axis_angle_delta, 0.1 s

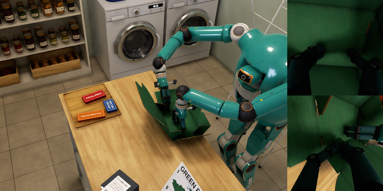R 524 -161 901, 14 69 -71, 11 70 70, 0, tips 0 -3 144, 12 5 146, -12 5 145. L 523 -12 869, 0 -1 -100, 16 99 -1, 61, tips 0 40 146, 12 -37 147, -12 -39 147. Base. Camera 1157 926 2044, -32 -69 -65, -91 41 0

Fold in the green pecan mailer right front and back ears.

right position: 1.2 1.6 -0.2; rotation: -0.14 -0.99 -0.01 1.1; thumb: 0.0 0.1 0.0; index: 0.0 0.0 0.0; middle: 0.0 0.1 0.1
left position: 0.0 0.0 -0.9; rotation: 0.76 0.42 0.50 0.5; gripper: 6.2; thumb: 0.0 -0.3 0.0; index: 0.0 -0.4 0.1; middle: 0.0 -0.2 0.1
base: 0.0 0.0 0.0
